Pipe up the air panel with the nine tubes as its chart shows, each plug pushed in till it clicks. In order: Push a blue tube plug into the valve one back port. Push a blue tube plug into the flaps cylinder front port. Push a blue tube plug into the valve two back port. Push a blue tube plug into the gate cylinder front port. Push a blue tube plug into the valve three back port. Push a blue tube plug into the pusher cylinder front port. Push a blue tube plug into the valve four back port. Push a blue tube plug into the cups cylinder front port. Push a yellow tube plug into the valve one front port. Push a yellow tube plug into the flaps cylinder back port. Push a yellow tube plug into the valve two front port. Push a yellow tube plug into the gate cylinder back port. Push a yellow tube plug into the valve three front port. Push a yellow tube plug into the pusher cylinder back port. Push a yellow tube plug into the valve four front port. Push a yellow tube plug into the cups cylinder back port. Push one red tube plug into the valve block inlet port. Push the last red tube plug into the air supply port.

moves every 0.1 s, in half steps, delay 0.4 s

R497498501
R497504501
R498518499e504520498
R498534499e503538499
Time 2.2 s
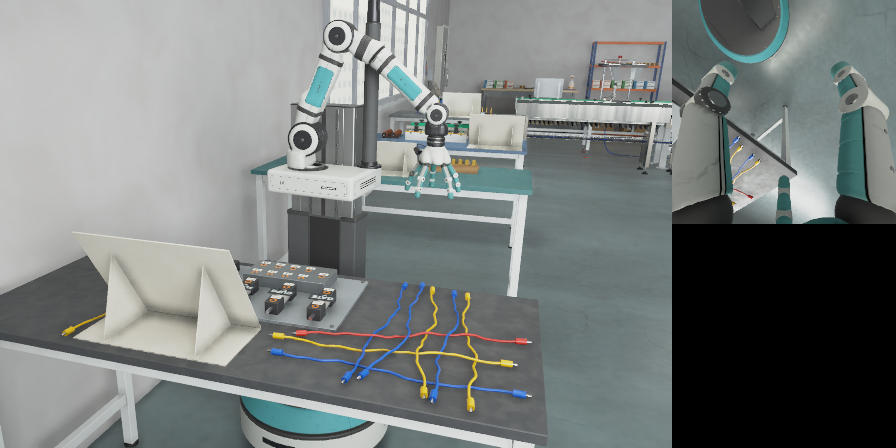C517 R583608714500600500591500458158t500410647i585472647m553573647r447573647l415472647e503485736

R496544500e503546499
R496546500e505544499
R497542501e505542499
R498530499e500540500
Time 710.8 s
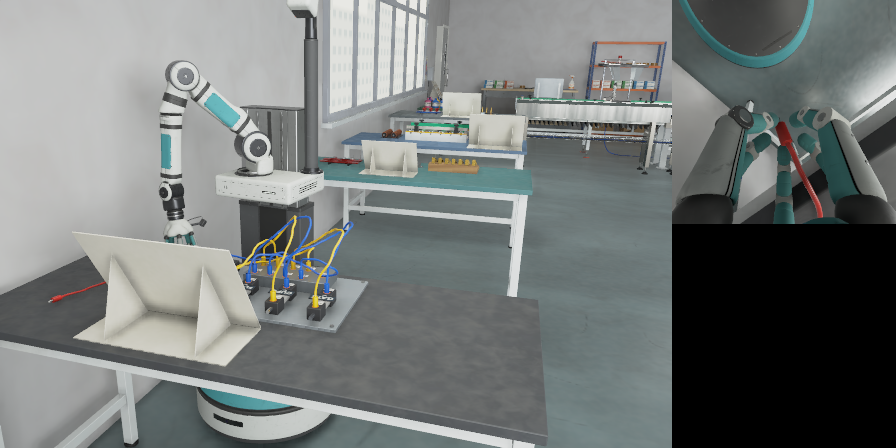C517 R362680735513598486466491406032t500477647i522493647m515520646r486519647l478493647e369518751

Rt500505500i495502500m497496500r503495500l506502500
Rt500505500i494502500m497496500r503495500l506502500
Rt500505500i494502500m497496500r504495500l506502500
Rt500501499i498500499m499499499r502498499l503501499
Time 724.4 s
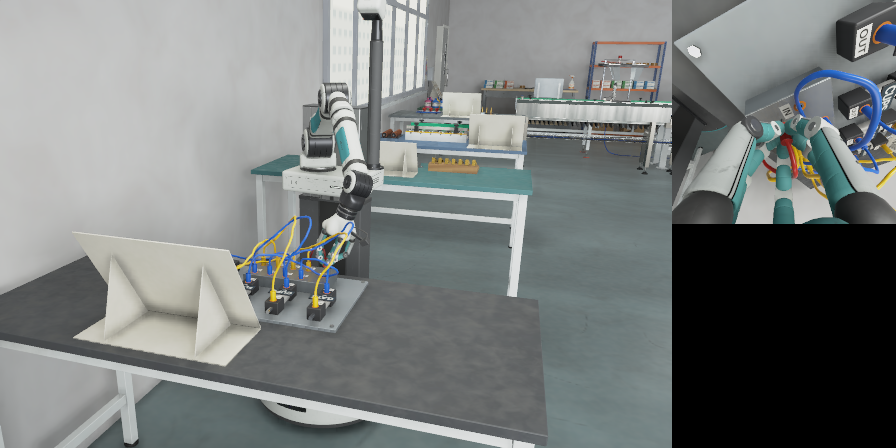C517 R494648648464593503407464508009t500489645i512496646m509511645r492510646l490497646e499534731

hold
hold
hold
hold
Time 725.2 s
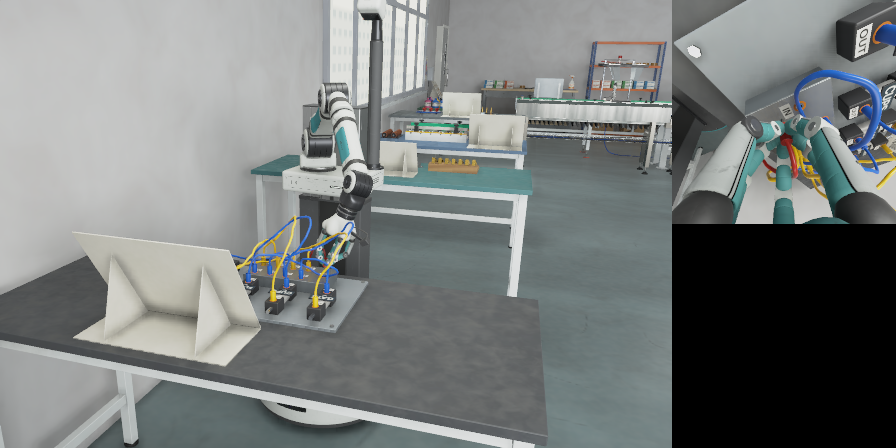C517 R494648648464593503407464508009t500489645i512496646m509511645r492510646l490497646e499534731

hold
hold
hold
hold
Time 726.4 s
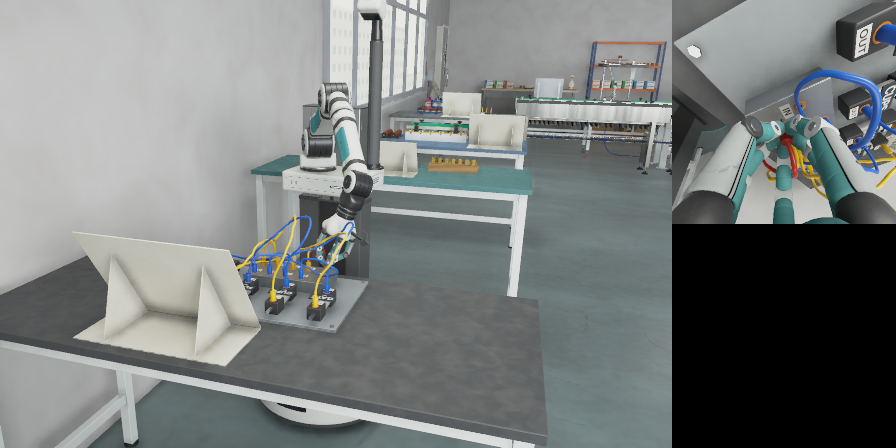C517 R494648648464593503407464508009t500489645i512496646m509511645r492510646l490497646e499534731

hold
hold
hold
hold
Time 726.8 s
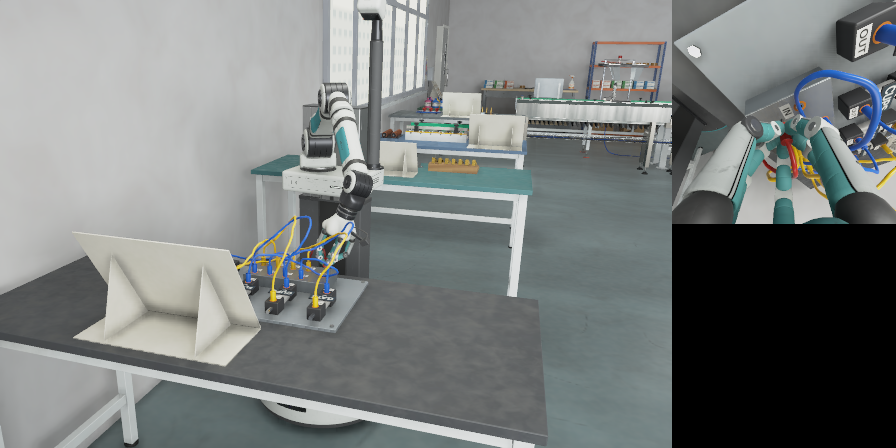C517 R494648648464593503407464508009t500489645i512496646m509511645r492510646l490497646e499534731

hold
hold
hold
hold
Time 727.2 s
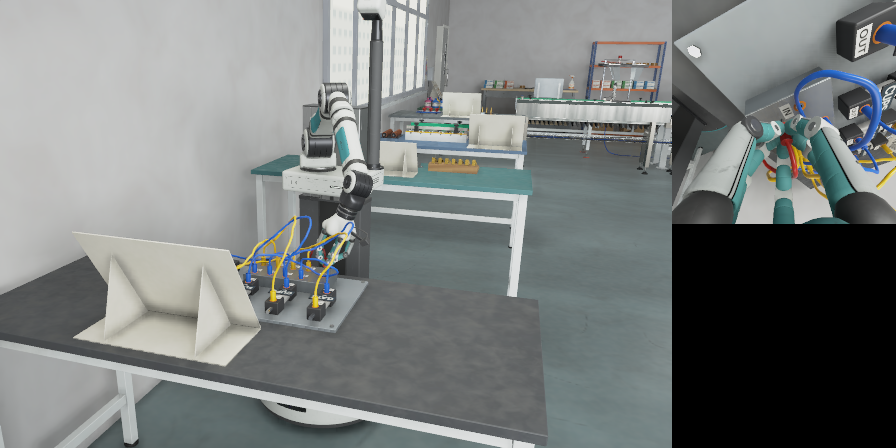C517 R494648648464593503407464508009t500489645i512496646m509511645r492510646l490497646e499534731

hold
hold
hold
hold
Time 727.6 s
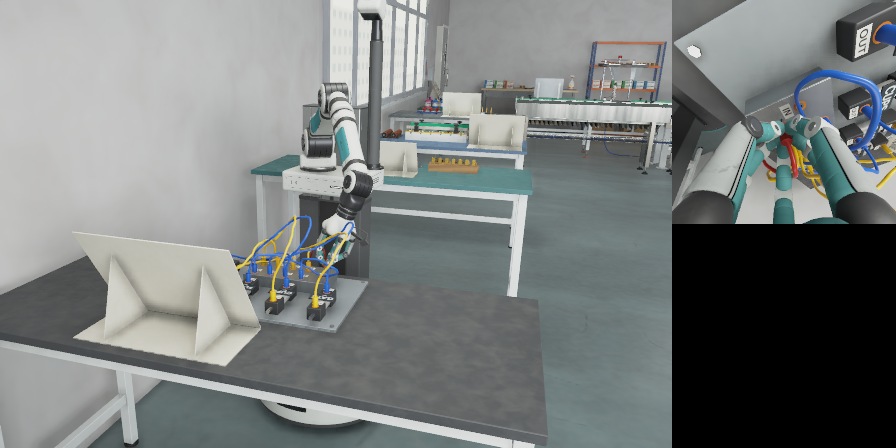C517 R494648648464593503407464508009t500489645i512496646m509511645r492510646l490497646e499534731

hold
hold
hold
hold
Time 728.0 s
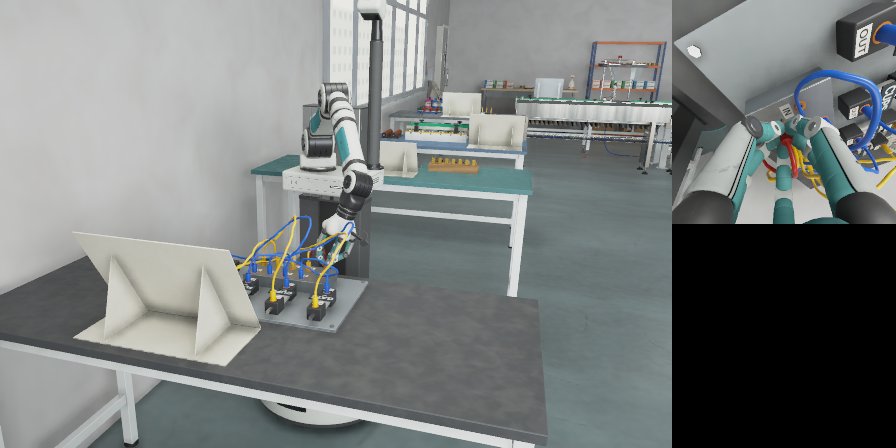C517 R494648648464593503407464508009t500489645i512496646m509511645r492510646l490497646e499534731

hold
hold
hold
hold
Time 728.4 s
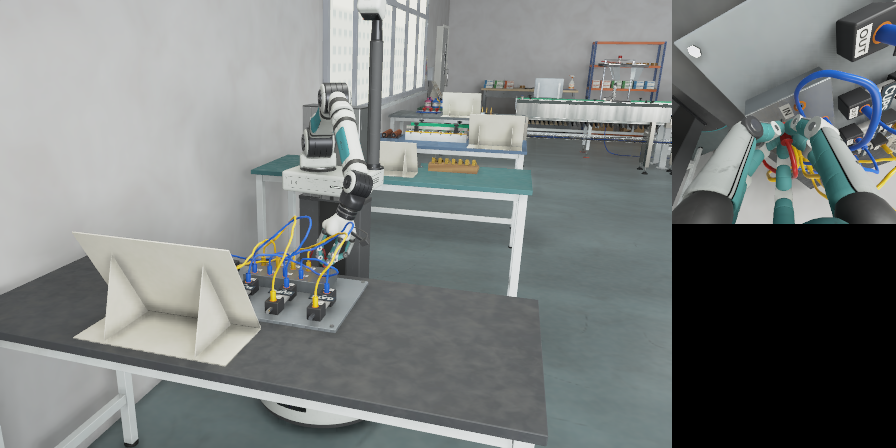C517 R494648648464593503407464508009t500489645i512496646m509511645r492510646l490497646e499534731

hold
hold
hold
hold
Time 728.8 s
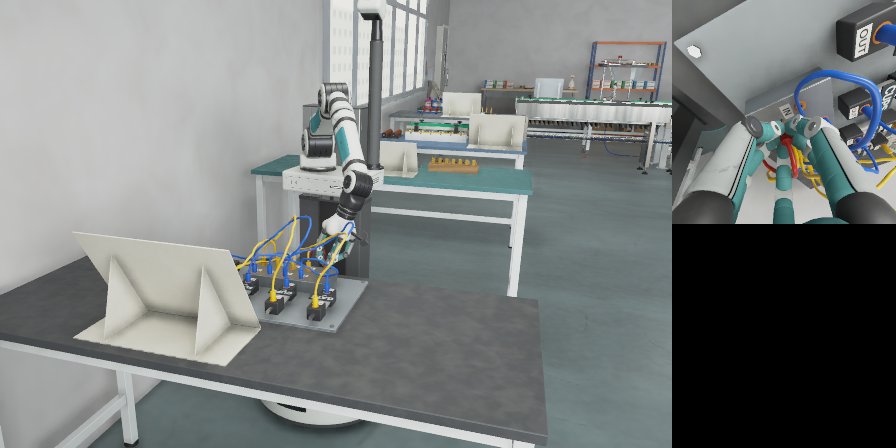C517 R494648648464593503407464508009t500489645i512496646m509511645r492510646l490497646e499534731

hold
hold
hold
hold
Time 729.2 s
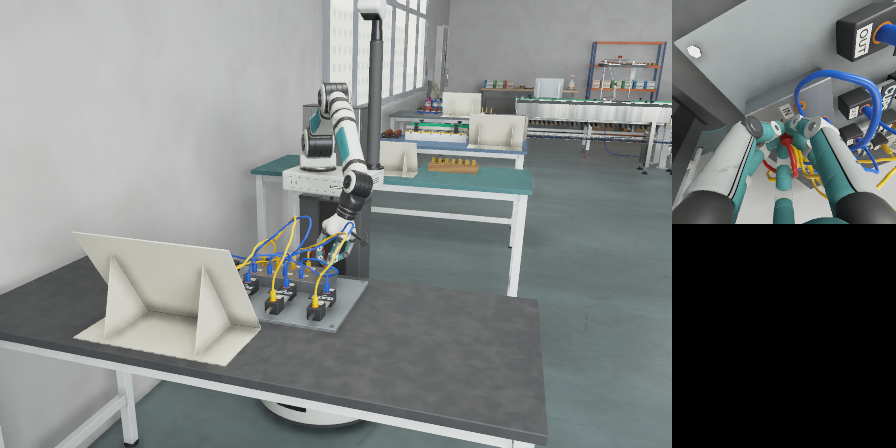C517 R494648648464593503407464508009t500489645i512496646m509511645r492510646l490497646e499534731

hold
hold
hold
hold
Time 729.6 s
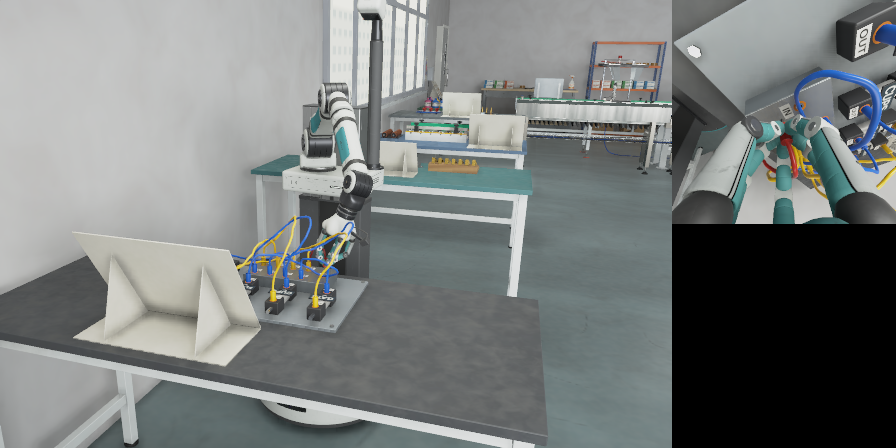C517 R494648648464593503407464508009t500489645i512496646m509511645r492510646l490497646e499534731

hold
hold
hold
hold
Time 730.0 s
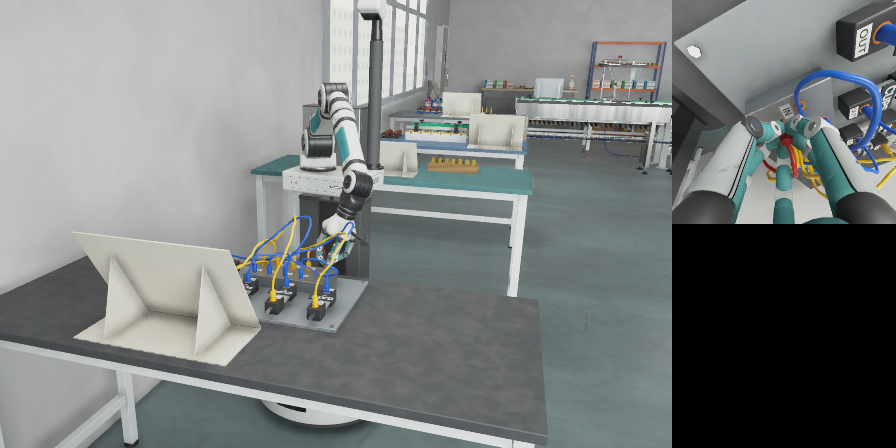C517 R494648648464593503407464508009t500489645i512496646m509511645r492510646l490497646e499534731

hold
hold
hold
hold
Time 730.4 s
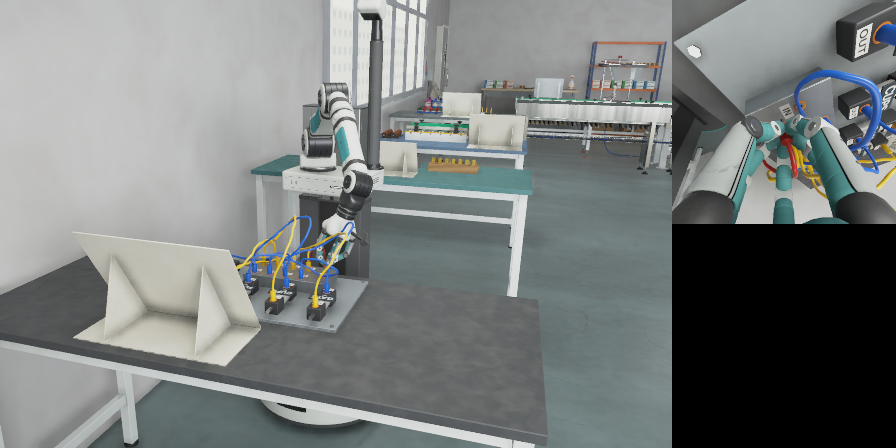C517 R494648648464593503407464508009t500489645i512496646m509511645r492510646l490497646e499534731

hold
hold
hold
hold
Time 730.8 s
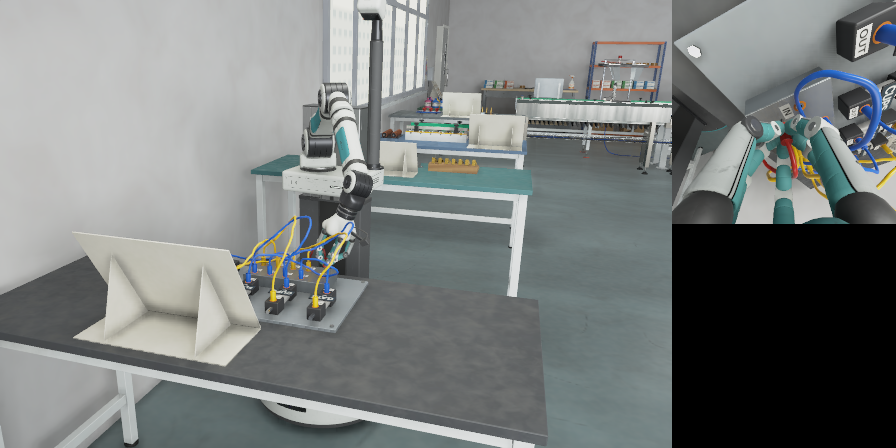C517 R494648648464593503407464508009t500489645i512496646m509511645r492510646l490497646e499534731

hold
hold
hold
hold
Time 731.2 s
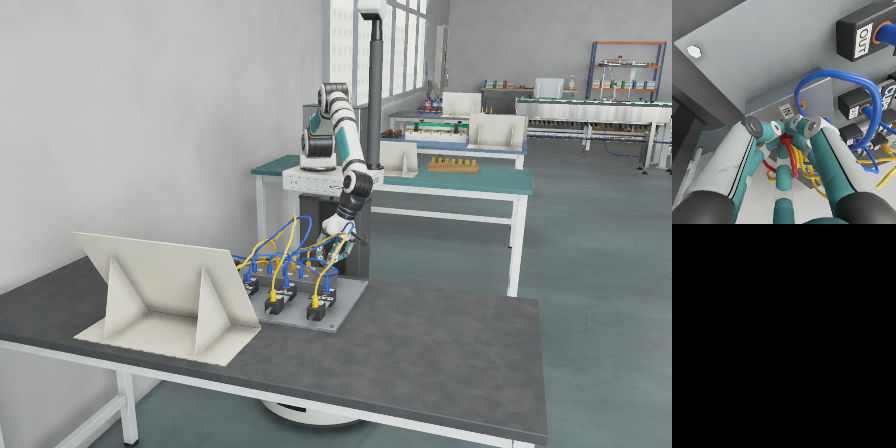C517 R494648648464593503407464508009t500489645i512496646m509511645r492510646l490497646e499534731

hold
hold
hold
hold
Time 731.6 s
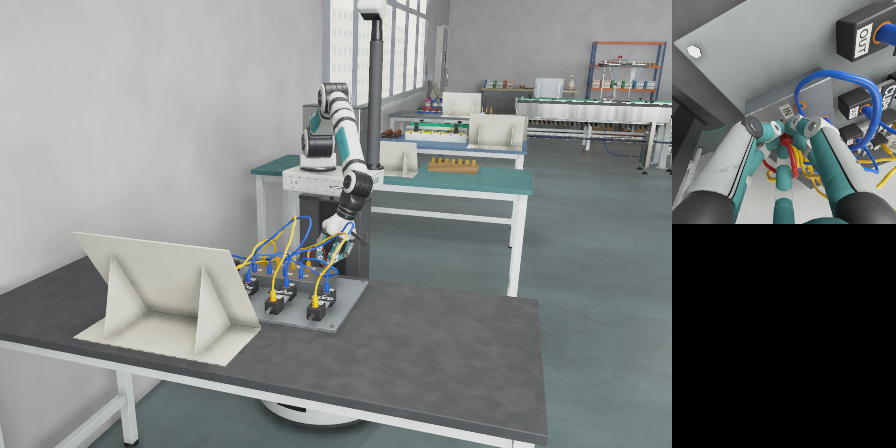C517 R494648648464593503407464508009t500489645i512496646m509511645r492510646l490497646e499534731

hold
hold
hold
hold
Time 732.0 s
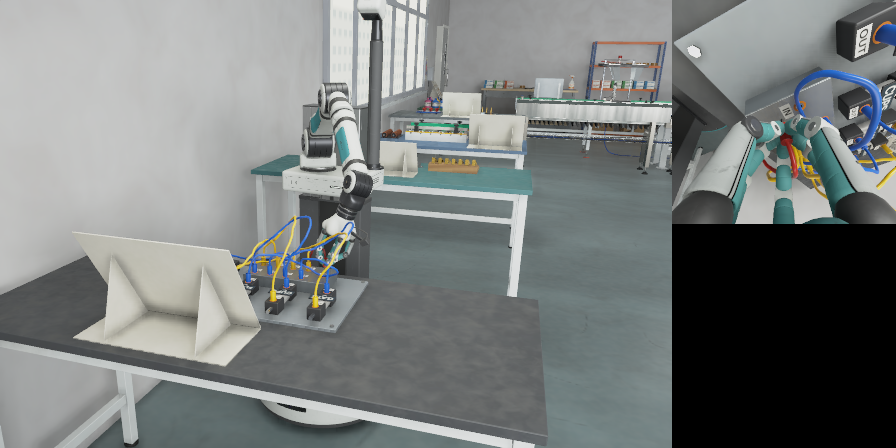C517 R494648648464593503407464508009t500489645i512496646m509511645r492510646l490497646e499534731

hold
hold
hold
hold
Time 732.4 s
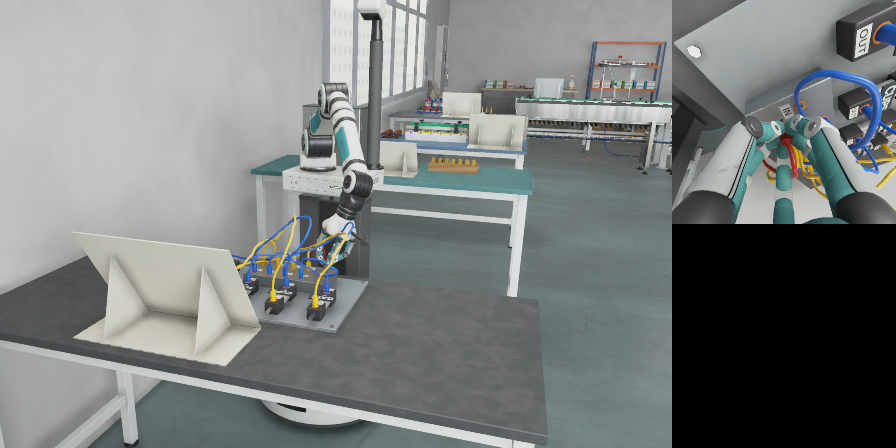C517 R494648648464593503407464508009t500489645i512496646m509511645r492510646l490497646e499534731

hold
hold
hold
hold
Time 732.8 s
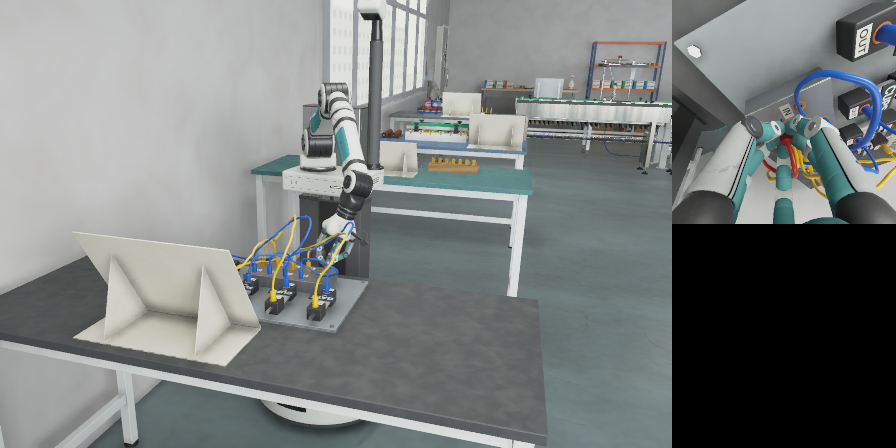C517 R494648648464593503407464508009t500489645i512496646m509511645r492510646l490497646e499534731

hold
hold
hold
R494504490500500493500
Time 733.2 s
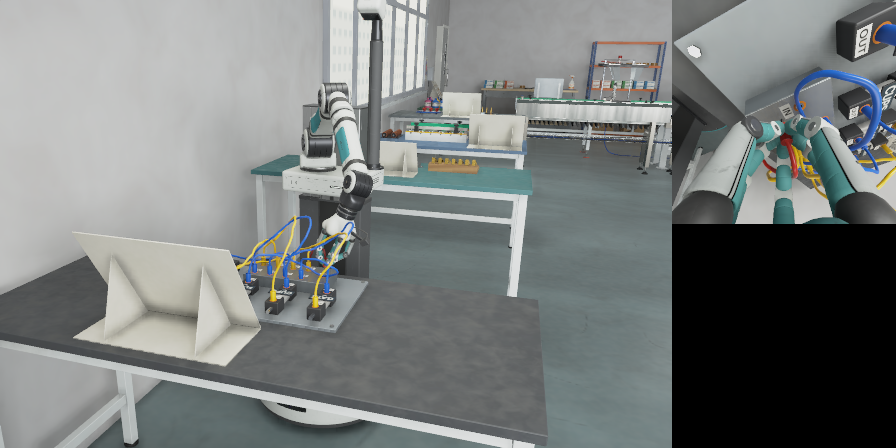C517 R494648648464593503407464508009t500489645i512496646m509511645r492510646l490497646e499534731

R489510480498500487500
R484508472497500489500
R484502468
R488498465
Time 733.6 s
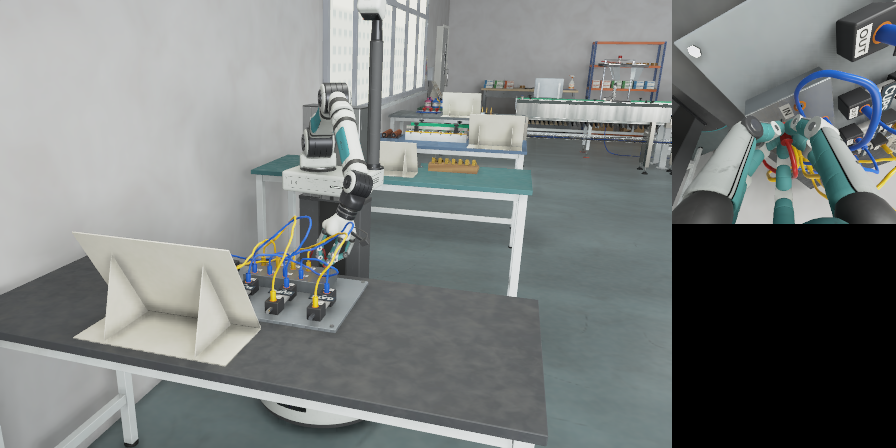C517 R494648648465594503407465508009t500489645i512496646m509511645r492510646l490497646e498534730

R486498464498500499500
R486498464
R487496462
R487498462
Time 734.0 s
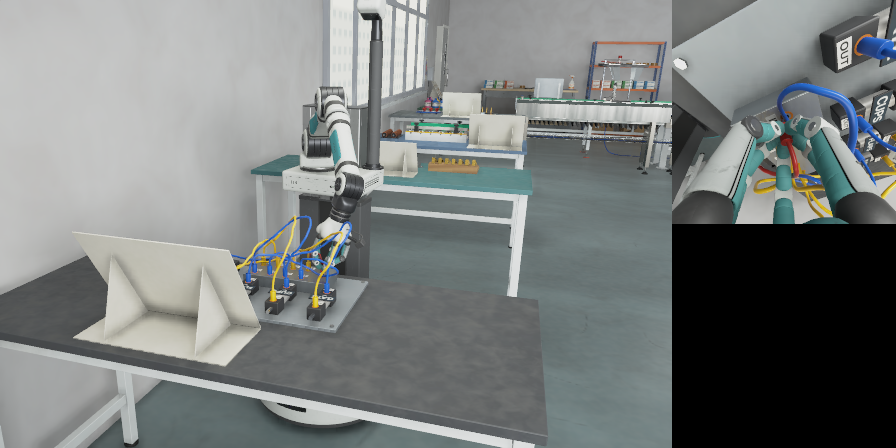C517 R492650642471596502405471508009t500489645i512496646m509511645r492510646l490497646e496538728

R488498470500498500500
R497498501
R508496530
R513496545
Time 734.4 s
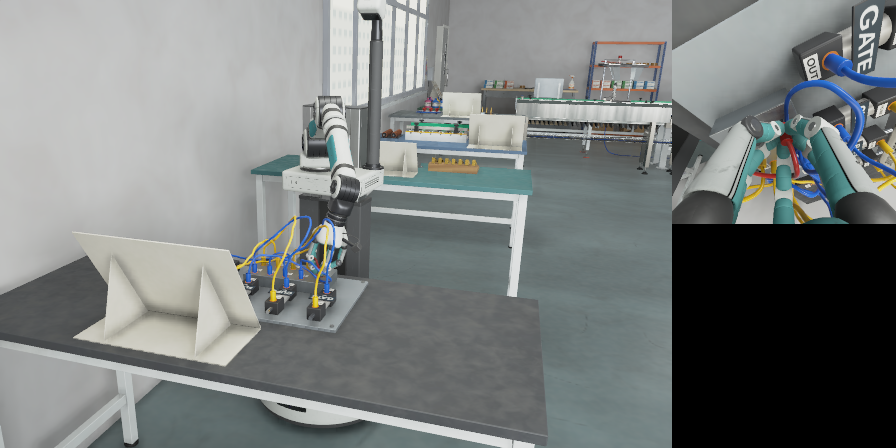C517 R489650632471596502405471509009t500489645i512496646m509511645r492510646l490497646e494548722

R513496545
R510496538
R508496530
R503496518
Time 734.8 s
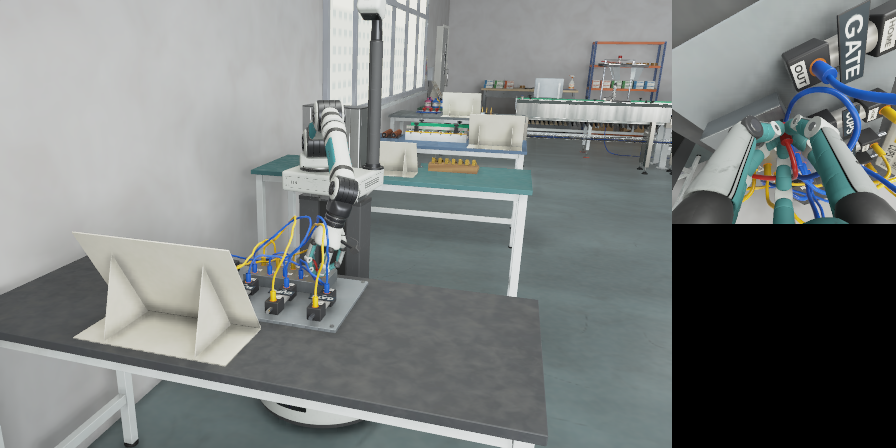C517 R489650633471596502405471508009t500489645i512496646m509511645r492510646l490497646e495544724

hold
hold
hold
hold
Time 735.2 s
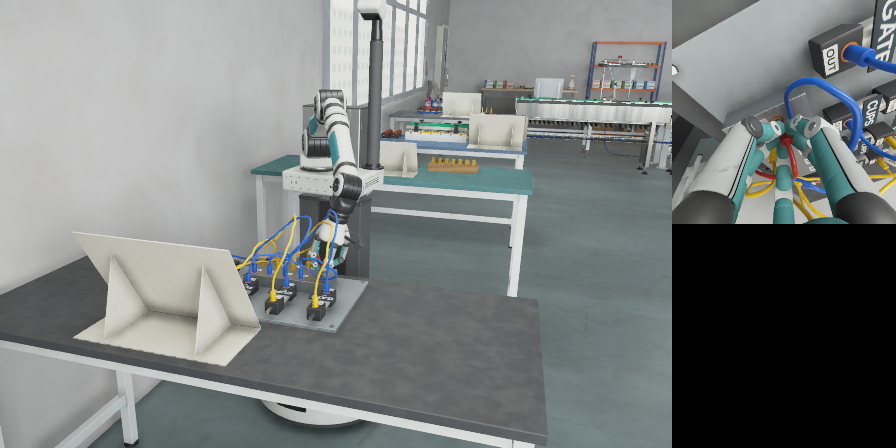C517 R491649640471596501405471508009t500489645i512496646m509511645r492510646l490497646e496539727

R500496504
hold
hold
R498496503
